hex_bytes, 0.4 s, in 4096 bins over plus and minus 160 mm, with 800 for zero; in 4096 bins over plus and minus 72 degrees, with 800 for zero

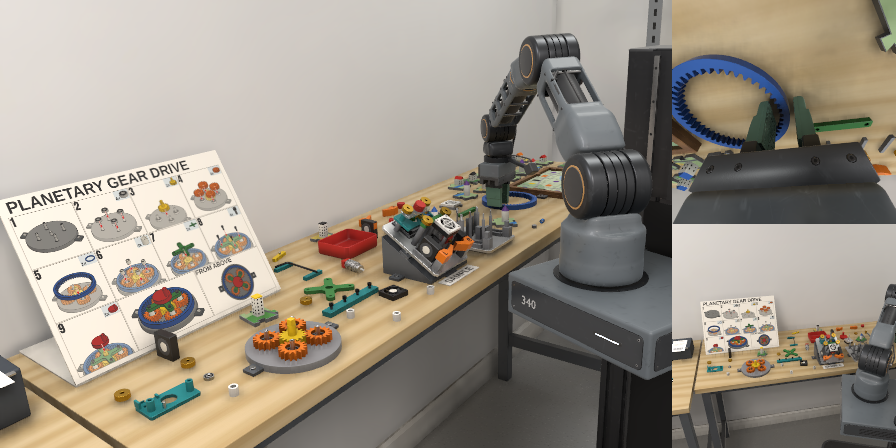R 387 458 1605, 0 100 0, -65 0 -76, 25. Base. Camera 482, -2 29 96, 100 7 0

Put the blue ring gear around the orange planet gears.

8007FD823800800800EE9800800800
